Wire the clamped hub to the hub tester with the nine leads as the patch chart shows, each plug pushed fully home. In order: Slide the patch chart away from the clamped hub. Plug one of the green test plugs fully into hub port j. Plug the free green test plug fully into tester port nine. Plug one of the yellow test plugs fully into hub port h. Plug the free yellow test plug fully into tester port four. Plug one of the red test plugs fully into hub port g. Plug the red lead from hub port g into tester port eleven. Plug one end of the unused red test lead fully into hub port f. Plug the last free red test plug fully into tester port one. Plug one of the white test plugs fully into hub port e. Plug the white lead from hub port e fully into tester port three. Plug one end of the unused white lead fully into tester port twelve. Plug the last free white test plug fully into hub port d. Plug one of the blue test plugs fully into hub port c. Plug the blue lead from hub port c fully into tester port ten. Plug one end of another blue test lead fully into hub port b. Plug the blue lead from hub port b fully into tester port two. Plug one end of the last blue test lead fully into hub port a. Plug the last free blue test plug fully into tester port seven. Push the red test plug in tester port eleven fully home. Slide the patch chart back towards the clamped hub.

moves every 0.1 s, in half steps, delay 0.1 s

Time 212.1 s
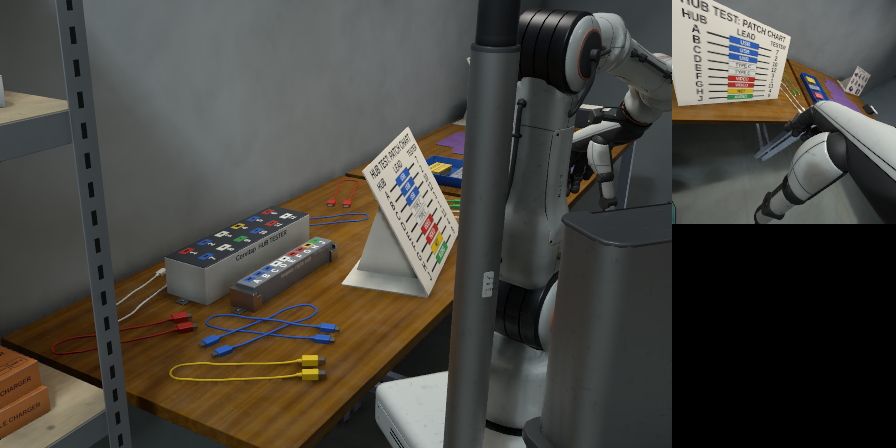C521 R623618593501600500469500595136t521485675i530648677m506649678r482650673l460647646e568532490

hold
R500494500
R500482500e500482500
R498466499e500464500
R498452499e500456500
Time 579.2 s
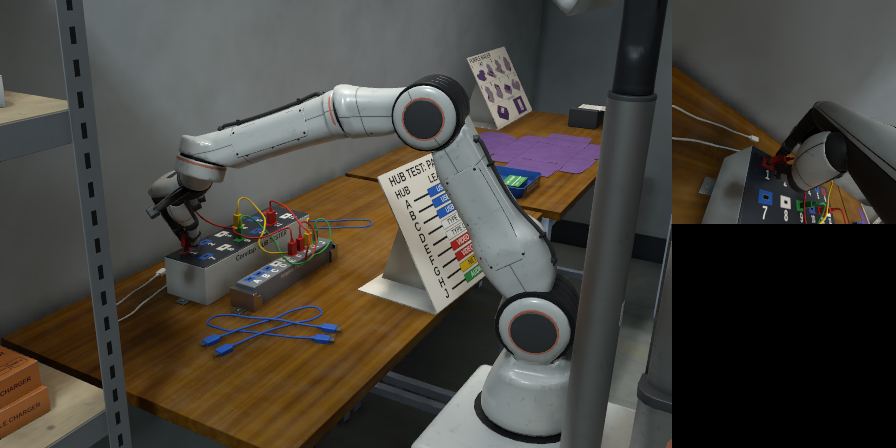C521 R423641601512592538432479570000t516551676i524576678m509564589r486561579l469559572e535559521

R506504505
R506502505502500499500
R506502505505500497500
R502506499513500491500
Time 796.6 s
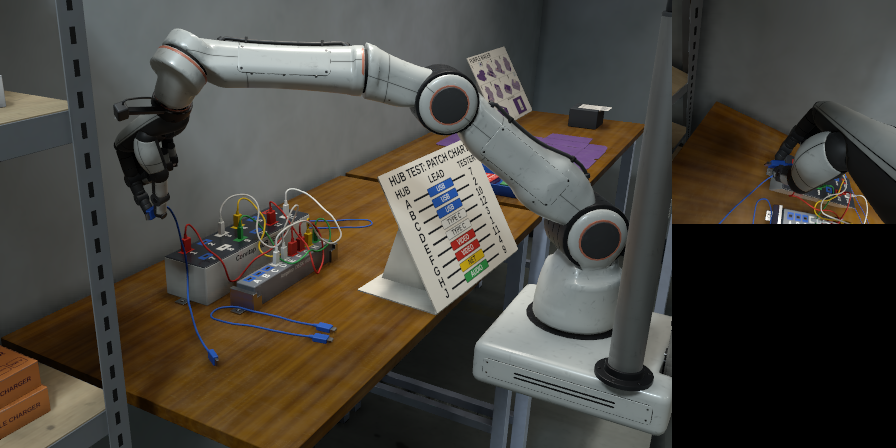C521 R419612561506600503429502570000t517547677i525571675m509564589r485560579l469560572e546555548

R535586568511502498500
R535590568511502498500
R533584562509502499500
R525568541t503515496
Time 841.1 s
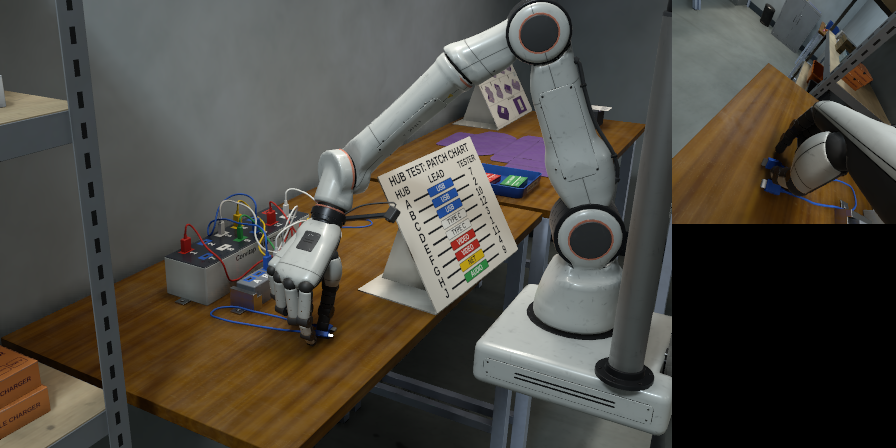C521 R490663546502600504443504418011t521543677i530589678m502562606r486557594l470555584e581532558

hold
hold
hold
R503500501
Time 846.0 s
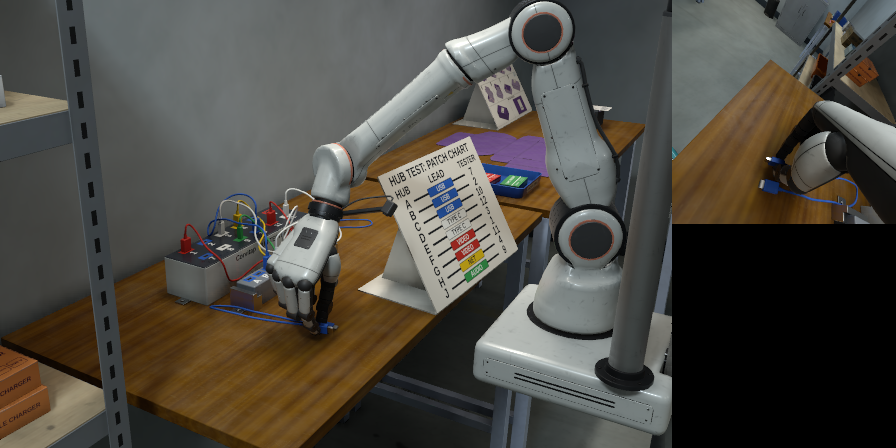C521 R490662547506599509443511418000t519548676i524574676m509561594r486558583l470558575e582532557

R501458502t501515496i502487495r499501497l500501498
R499426506498500501500m500502498r499502498l500501499
R498400508497500502500
R498386511497500502500
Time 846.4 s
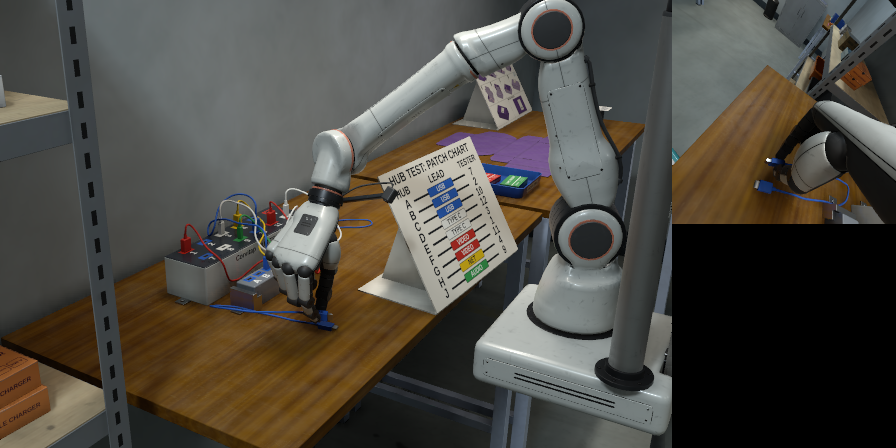C521 R490650548505600508443509418000t517549676i525574676m509563590r486560580l469559572e590530556

R496380512497500502500
R494382513496500501500
R490386518497500502500
R478416539497504502500
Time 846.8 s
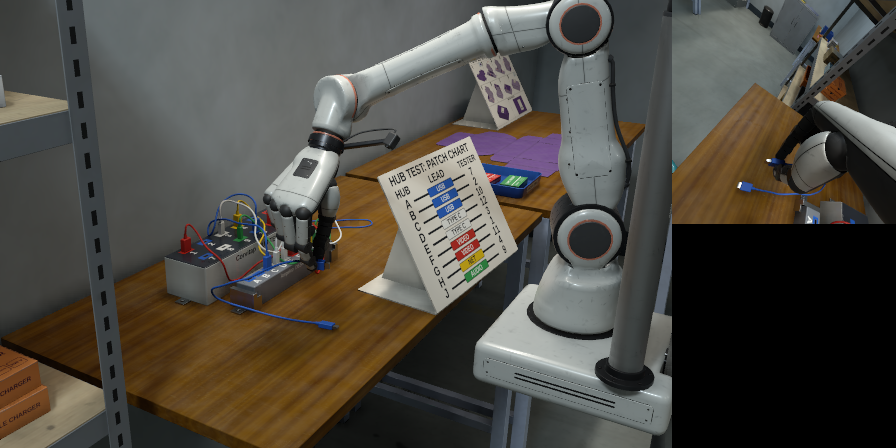C521 R488624550502600505443505418000t517549676i525574676m509564589r486560580l469559572e598528555

R462448563498510504500
R447480583499514503500
R438494596501516504500
R442514591501514509500t501514496i502486494r500501499
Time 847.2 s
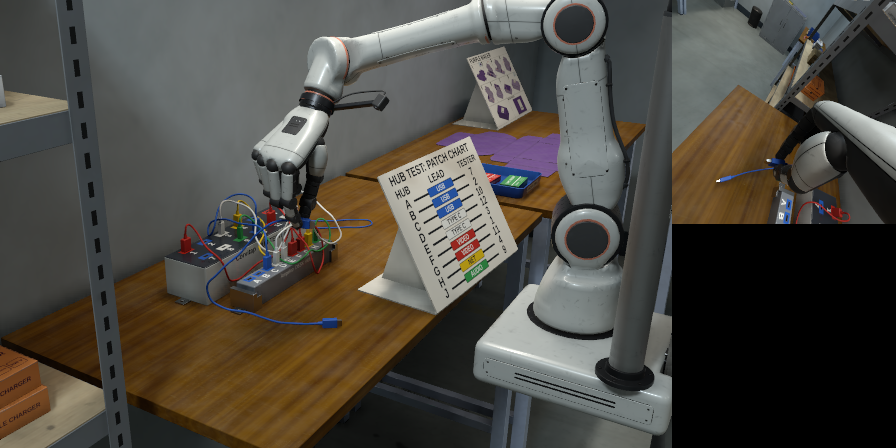C521 R479615564499600504437503423000t517549676i525574676m509564589r486560580l469559572e590530559

R452530580504512509500
R469564554505508508500
R483596528505504508500
R493614514507502510500
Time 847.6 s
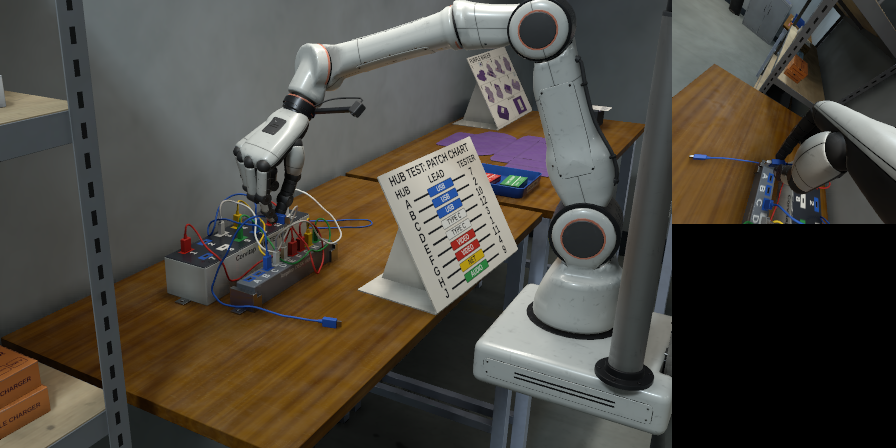C521 R469625579495600505431501428000t516549676i524573676m509564589r486561579l469559572e582533564

R497612509508500509500
R500590507507500507500
R502564503
R503530501
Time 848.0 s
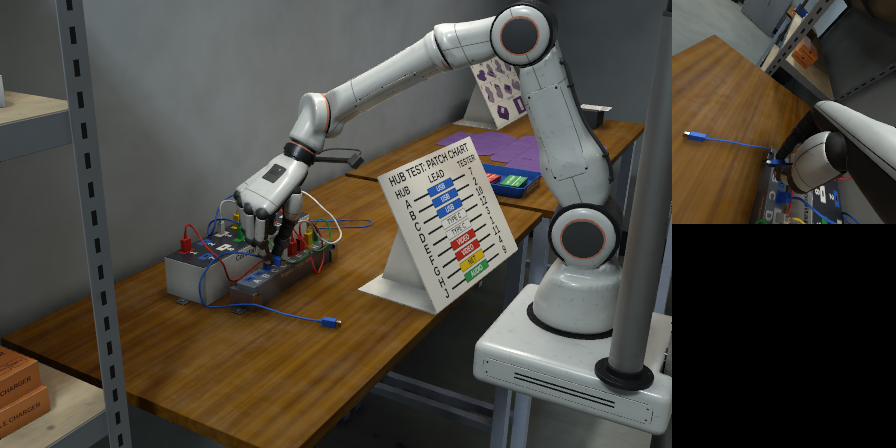C521 R467646581491599510431501428000t516549676i524573676m509564589r486561579l469559572e577535566

R503508501
hold
hold
hold
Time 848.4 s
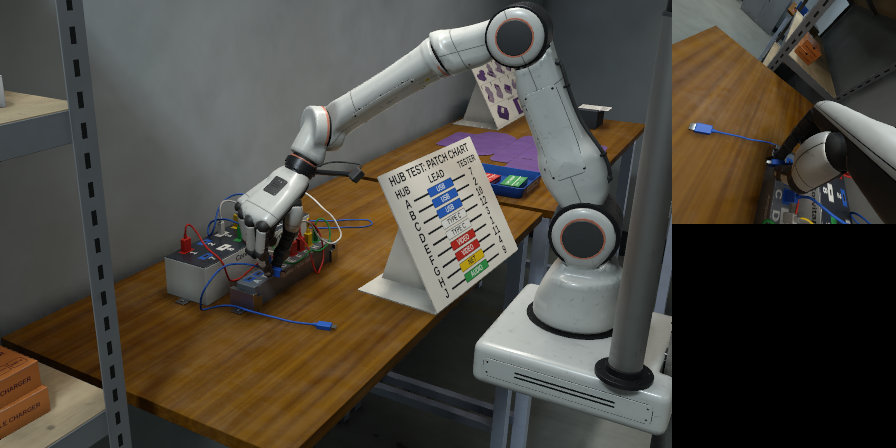C521 R467649581490599510431500428000t516549676i524573676m509564589r486561579l469559572e576535567

hold
hold
hold
hold
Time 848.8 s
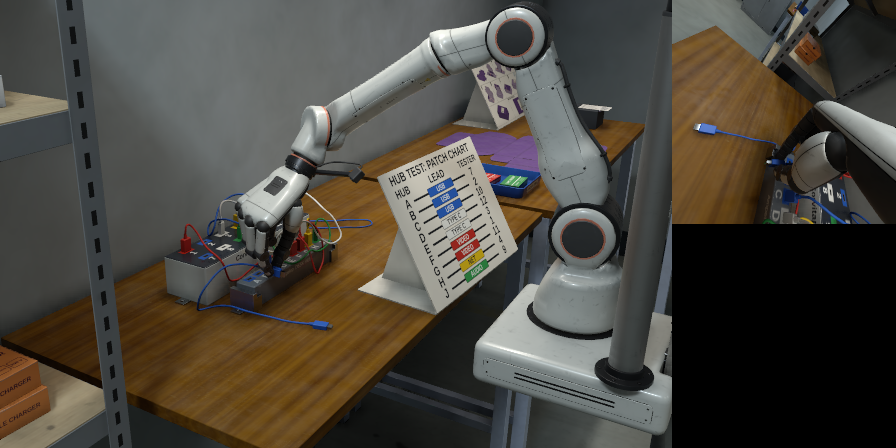C521 R467649581490599510431500428000t516549676i524573676m509564589r486561579l469559572e577535566

hold
hold
hold
hold
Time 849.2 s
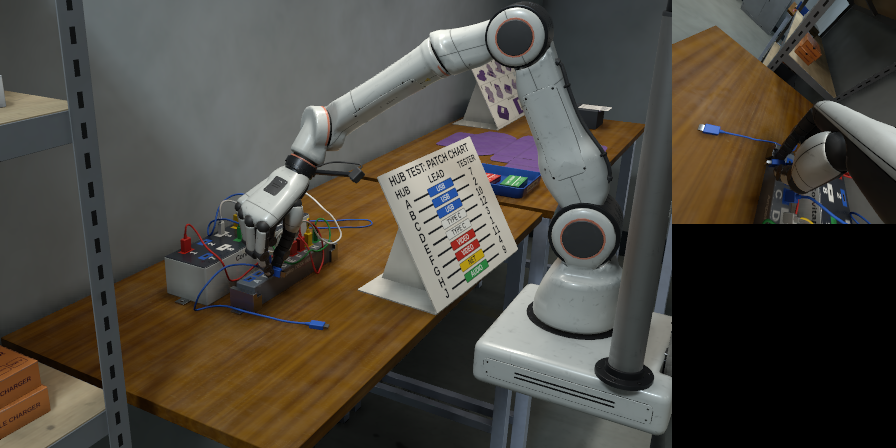C521 R467649581490599510431500428000t516549676i524573676m509564589r486561579l469559572e577535566

hold
hold
hold
hold
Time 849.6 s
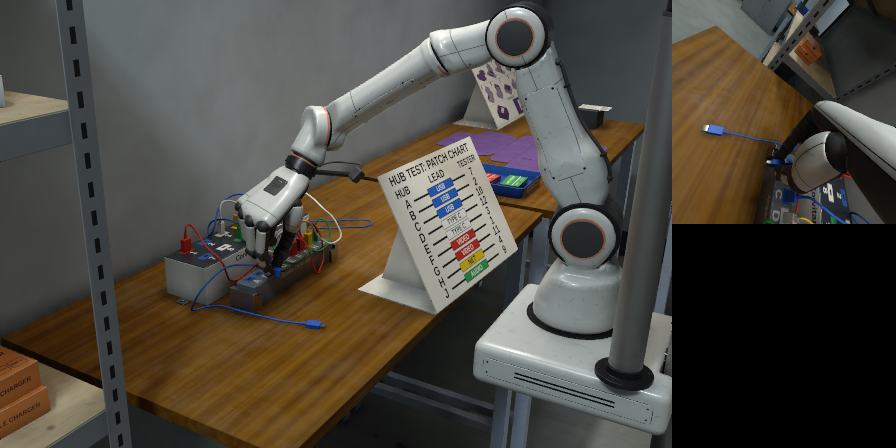C521 R467649581490599510431500428000t516549676i524573676m509564589r486561579l469559572e577535566

hold
hold
hold
hold
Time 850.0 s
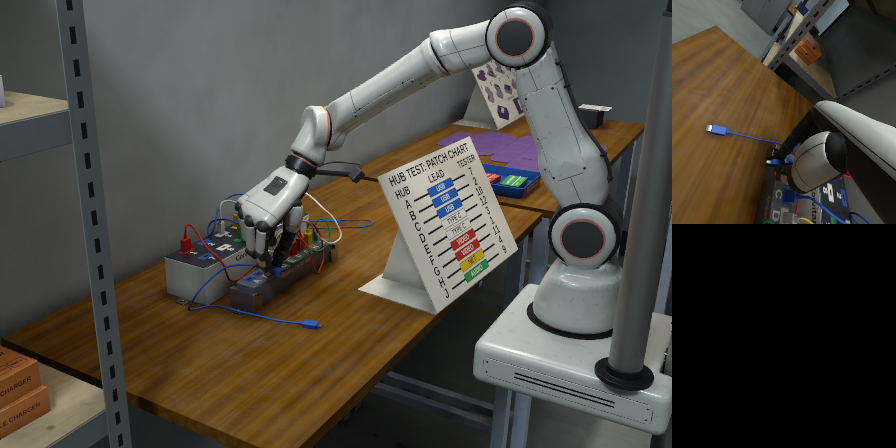C521 R467649581490599510431500428000t516549676i524573676m509564589r486561579l469559572e577535566

hold
hold
hold
hold
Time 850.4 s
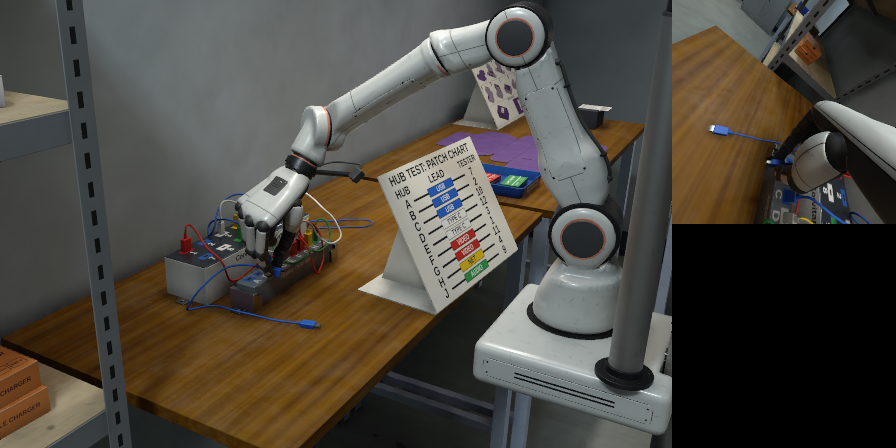C521 R467649581490599510431500428000t516549676i524573676m509564589r486561579l469559572e577535566

hold
hold
hold
R504506502502506499500
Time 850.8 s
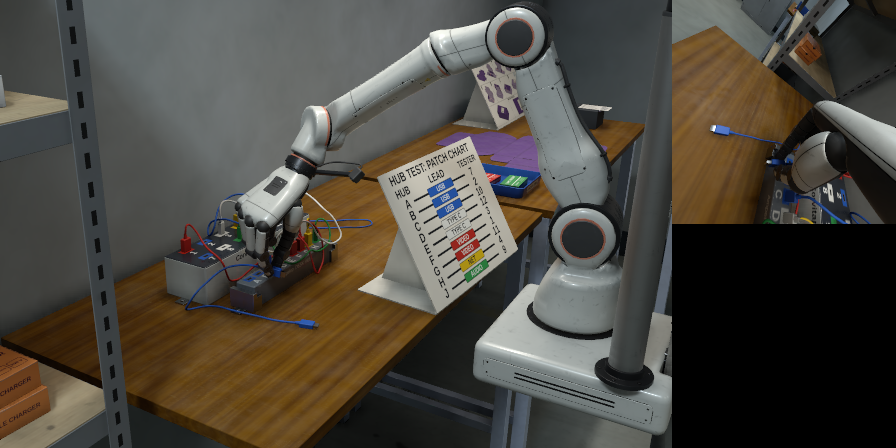C521 R467649581490599510431500428000t516549676i524573676m509564589r486561579l469559572e577535566

R506514506504510499500
R507518507506512498500
R507518507503512498500
R505518504501506497500
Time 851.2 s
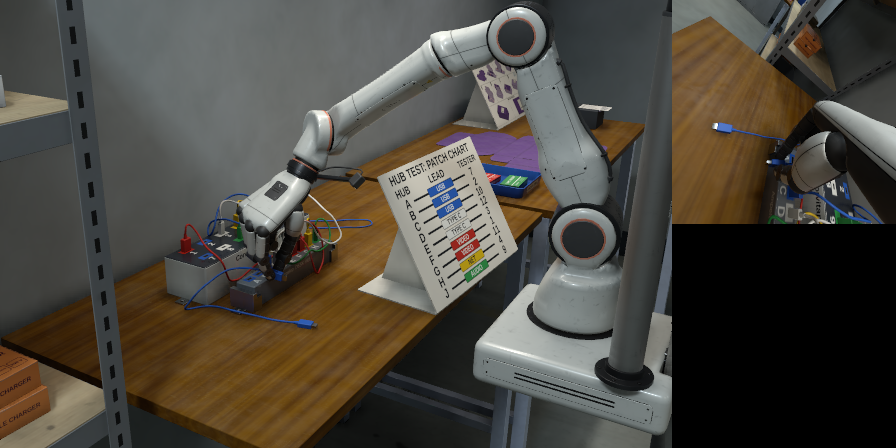C521 R468652583492599514425503433000t516549676i524573676m509564589r486561579l469559572e577535566

R502516503499502496500
R499514503498500494500
R499516503496500493500
R498518504495500492500
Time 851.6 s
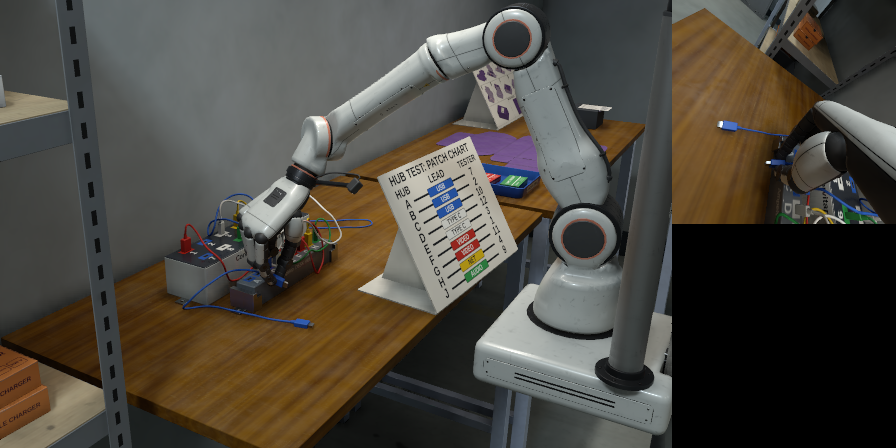C521 R469656583497599513424506435000t514549676i525572675m509564589r486561579l469559572e573537567

R498512504495500492500
R498510504495500492500
R499508503496500493500
R504506499497500495500
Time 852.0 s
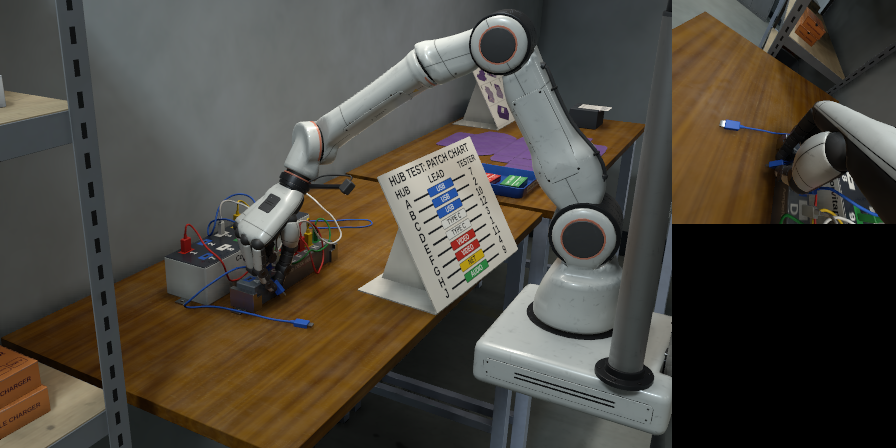C521 R468659583503600508425508435000t514549676i525572675m509564589r486561579l469559572e569539569

R511502495
R516498492t506513497
R516490492
R512472492
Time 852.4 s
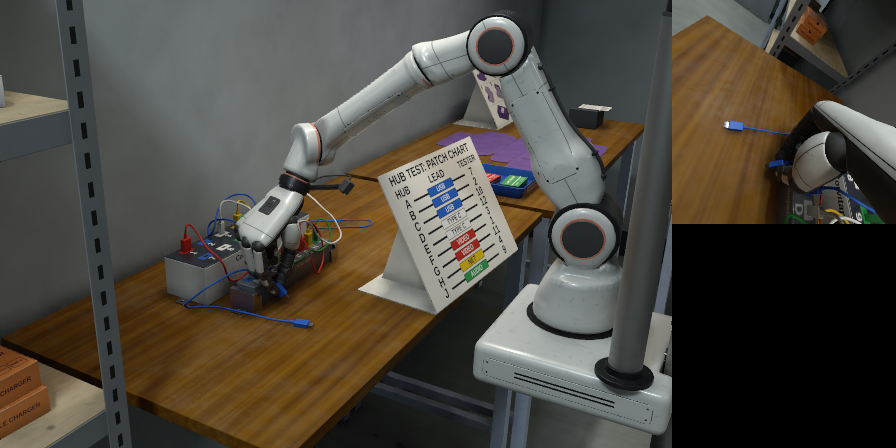C521 R470659582505600507425508435000t514549676i525572675m509564589r486561579l469559572e571538569

R507452496
R500426500501506502500
R492406503502516503500
R476390506506532506500
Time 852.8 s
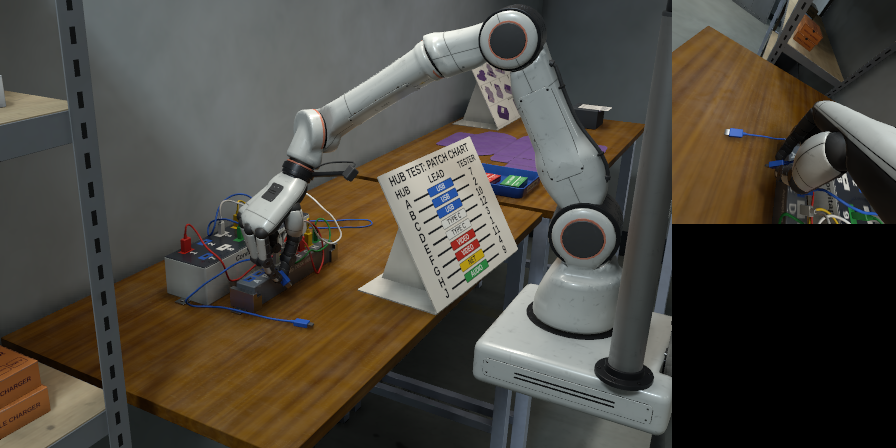C521 R470647582503600508422508437000t514548676i525572675m509564589r486561579l469559572e578534565

R463384512508548509500
R459388515511552510500
R465392516513550508500
R470398517513548508500
